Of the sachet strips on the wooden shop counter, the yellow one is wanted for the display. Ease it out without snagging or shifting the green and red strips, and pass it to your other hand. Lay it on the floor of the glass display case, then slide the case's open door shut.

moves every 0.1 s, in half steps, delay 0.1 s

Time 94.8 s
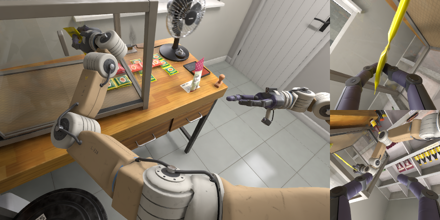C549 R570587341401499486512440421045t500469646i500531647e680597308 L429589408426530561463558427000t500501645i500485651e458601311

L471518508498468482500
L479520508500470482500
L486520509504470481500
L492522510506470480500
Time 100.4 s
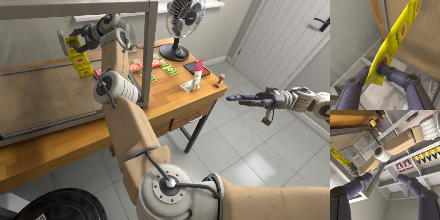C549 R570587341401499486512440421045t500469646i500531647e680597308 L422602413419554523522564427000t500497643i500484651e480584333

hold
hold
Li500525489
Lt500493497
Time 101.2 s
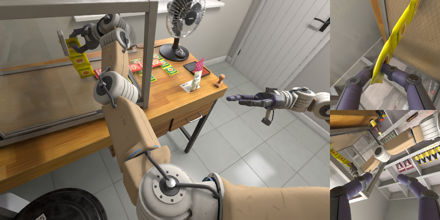C549 R570587341401499486512440421045t500469646i500531647e680597308 L422602413419554523522564427000t500500645i500486650e480584333

hold
hold
hold
hold
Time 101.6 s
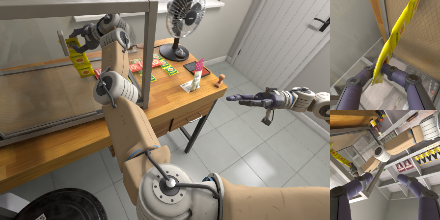C549 R570587341401499486512440421045t500469646i500531647e680597308 L422602413419554523522564427000t500500645i500486650e480584333

hold
hold
hold
hold
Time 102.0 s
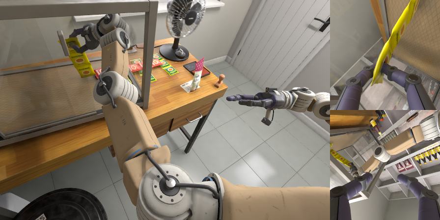C549 R570587341401499486512440421045t500469646i500531647e680597308 L422602413419554523522564427000t500500645i500486650e480584333

hold
hold
hold
hold
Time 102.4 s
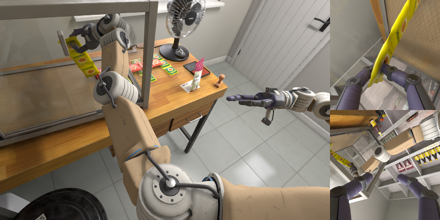C549 R570587341401499486512440421045t500469646i500531647e680597308 L422602413419554523522564427000t500499644i500485651e480584333

hold
hold
hold
hold
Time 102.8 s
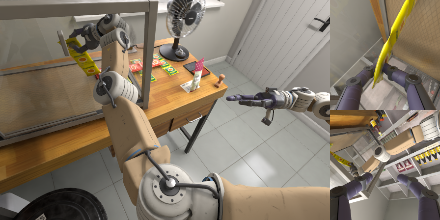C549 R570587341401499486512440421045t500469646i500531647e680597308 L422602413419554523522564427000t500501646i500487650e480584333

hold
hold
hold
hold
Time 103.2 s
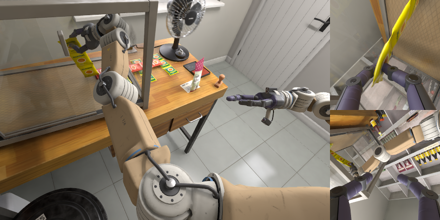C549 R570587341401499486512440421045t500469646i500531647e680597308 L422602413419554523522564427000t500501645i500486651e480584333

hold
hold
hold
hold
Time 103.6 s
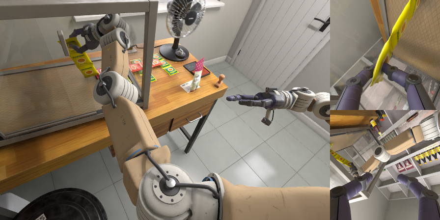C549 R570587341401499486512440421045t500469646i500531647e680597308 L422602413419554523522564427000t500501645i500486651e480584333

hold
hold
hold
hold
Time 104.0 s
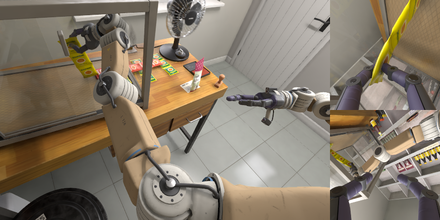C549 R570587341401499486512440421045t500469646i500531647e680597308 L422602413419554523522564427000t500501645i500486651e480584333

hold
hold
hold
hold
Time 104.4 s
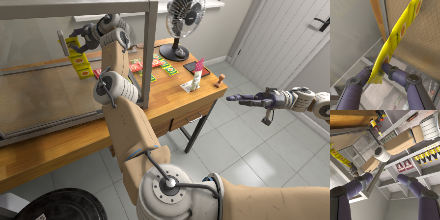C549 R570587341401499486512440421045t500469646i500531647e680597308 L422602413419554523522564427000t500503646i500487650e480584333

hold
hold
hold
hold
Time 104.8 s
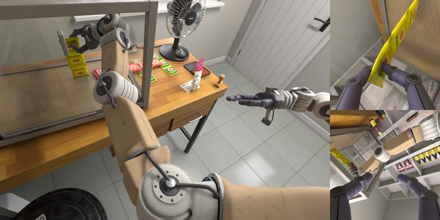C549 R570587341401499486512440421045t500469646i500531647e680597308 L422602413419554523522564427000t500501645i500485651e480584333

hold
hold
hold
hold
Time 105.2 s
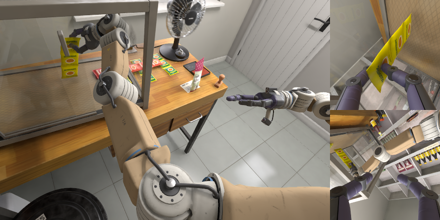C549 R570587341401499486512440421045t500469646i500531647e680597308 L422602413419554523522564427000t500501645i500485651e480584333

hold
hold
hold
hold
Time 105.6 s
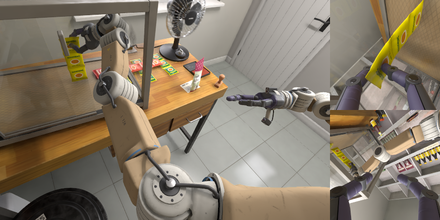C549 R570587341401499486512440421045t500469646i500531647e680597308 L422602413419554523522564427000t500501645i500485651e480584333

hold
hold
hold
hold
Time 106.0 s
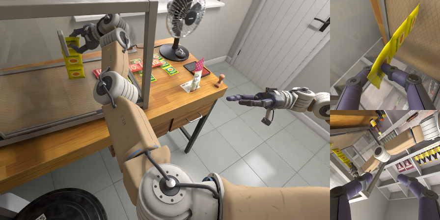C549 R570587341401499486512440421045t500469646i500531647e680597308 L422602413419554523522564427000t500501645i500485651e480584333

hold
hold
hold
hold
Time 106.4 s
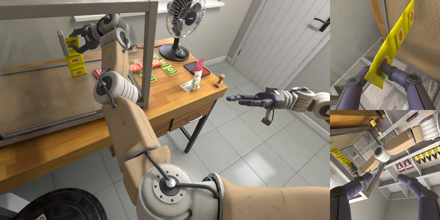C549 R570587341401499486512440421045t500469646i500531647e680597308 L422602413419554523522564427000t500501645i500485651e480584333

hold
L500496492500498500500t500492497i500525489
L498494488500496500500t500493497i500524489
L492490481502494502500
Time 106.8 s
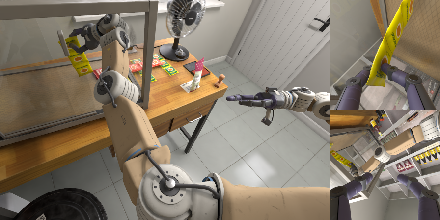C549 R570587341401499486512440421045t500469646i500531647e680597308 L422602413419554522523564427000t500501645i500485651e481583334

L487490476503492504500i500523490
L482490473503488505500
L482492471503486505500
L488498472501488504500
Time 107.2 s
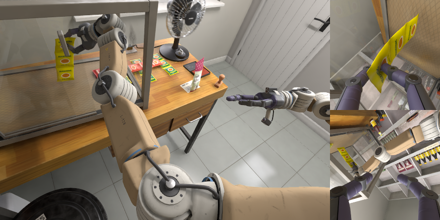C549 R570587341401499486512440421045t500469646i500531647e680597308 L418600410416551517526566430000t500501645i500485651e480583333

L494506471499490504500t500494498
L503514473498490502500t500495498
L511522473496490499500
L517526474493492497500
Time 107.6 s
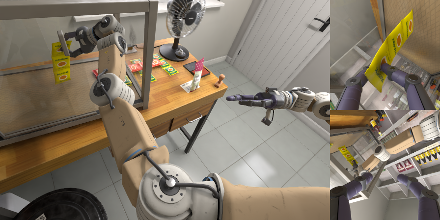C549 R570587341401499486512440421045t500469646i500531647e680597308 L417603405414550510530566431000t500501645i500485651e478585332

L523526473493494495500
L527528472493496493500i500522490
L531528471492496491500
L533530471492496489500
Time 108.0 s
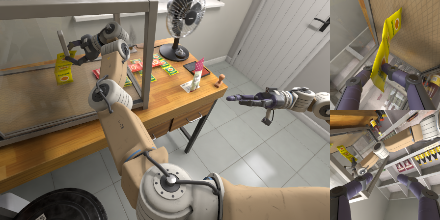C549 R570587341401499486512440421045t500469646i500531647e680597308 L421609400416554504535561429000t500501645i500485651e477590331

L533532473491498487500
L531536473491500487500
L529538474493500485500
L528538476495500487500i500521491
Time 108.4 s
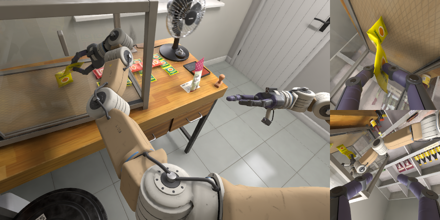C549 R570587341401499486512440421045t500469646i500531647e680597308 L428618395421561500541554426000t500503646i500486650e475595329

L528540478497502486500
L528542478497502486500
L525542481498502488500
L523544483498502490500
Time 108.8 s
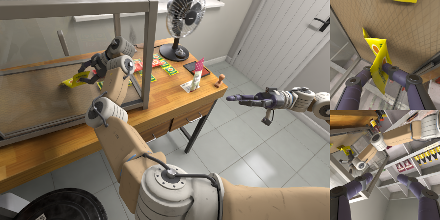C549 R570587341401499486512440421045t500469646i500531647e680597308 L433627392427568500545548424001t500503646i500486650e474602326

L521546483500502490500
L520542486500502492500
L518540486500502492500
L516536489501500494500
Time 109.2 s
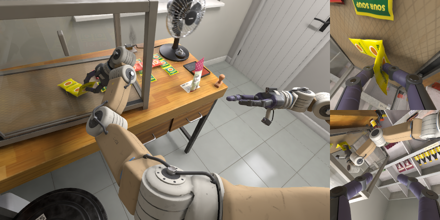C549 R570587341401499486512440421045t500469646i500531647e680597308 L437637389431573501546544423001t500503646i500486650e474609323

L514536491501500494500
L513530491501500494500
L511526492501500496500
L507518494
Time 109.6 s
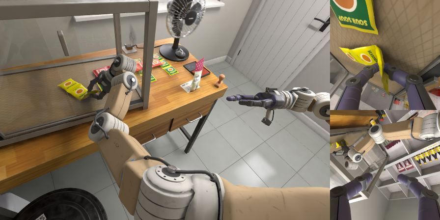C549 R570587341401499486512440421045t500469646i500531647e680597308 L440645388435576501548542423000t500503646i500486650e475613321

L505510495502502498500
L503502495
L501498496500500500500
hold
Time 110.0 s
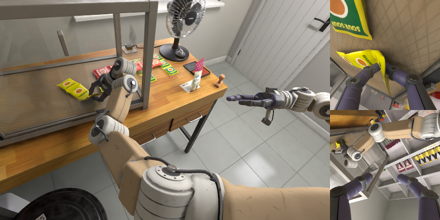C549 R570587341401499486512440421045t500469646i500531647e680597308 L441648387436577502548542423000t500503646i500486650e475615320

hold
hold
hold
L502496498
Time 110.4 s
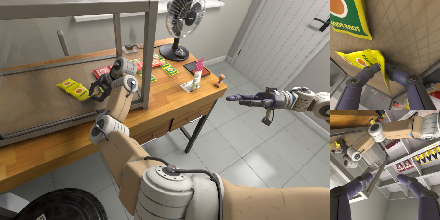C549 R570587341401499486512440421045t500469646i500531647e680597308 L441648387436577502549542423000t500503646i500487650e475615320

L500496500
hold
hold
hold
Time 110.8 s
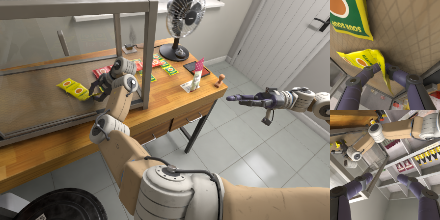C549 R570587341401499486512440421045t500469646i500531647e680597308 L440648388436577502549542423000t500504647i500487650e476615320

hold
hold
hold
hold
hold
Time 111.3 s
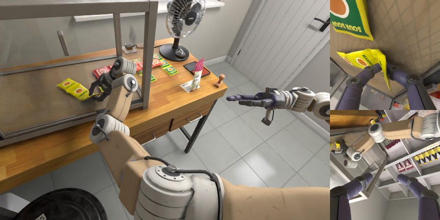C549 R570587341401499486512440421045t500469646i500531647e680597308 L440648388436577502549542423000t500503646i500487650e476615320

hold
hold
hold
hold
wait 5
